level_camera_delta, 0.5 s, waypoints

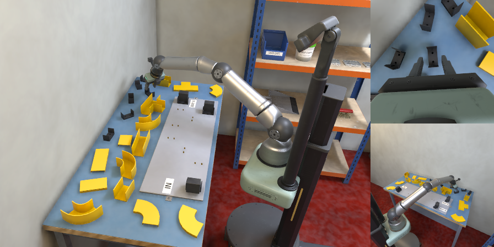R -178 915 1670, -29 87 39, 80 0 60, 47. Base. Camera 980, 2 58 82, 100 -3 0

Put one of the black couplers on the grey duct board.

R500545501500499500500 B500500500
